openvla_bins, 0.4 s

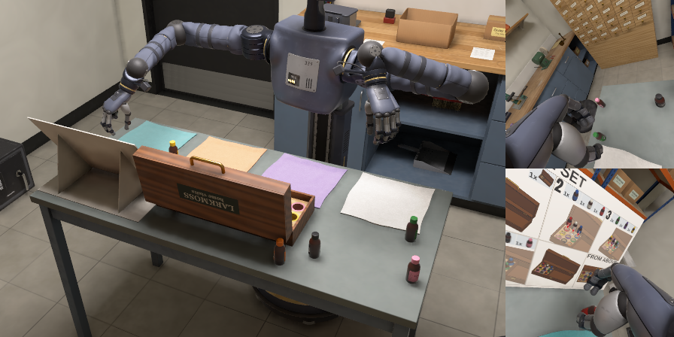R -470 -140 1900, 2 83 55, -82 33 -46, 37, tips 15 21 125, 24 74 126, 6 73 126, -10 40 66, -22 39 60. L 338 -93 1503, 1 83 56, -25 -54 81, 36, tips 15 -22 125, 21 -73 125, 4 -73 125, -13 -73 122, -28 -74 110. Base. Camera 1885, -1 -83 -56

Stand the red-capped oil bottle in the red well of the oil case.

86 119 152 129 138 135 99 128 128 128 128 128 128 128 128 128 128 128 128 128 128 128 128 128 128 128 128 128 97 128 128 128 128 128 128 128 128 128 128 128 128 128 128 128 128 128 128
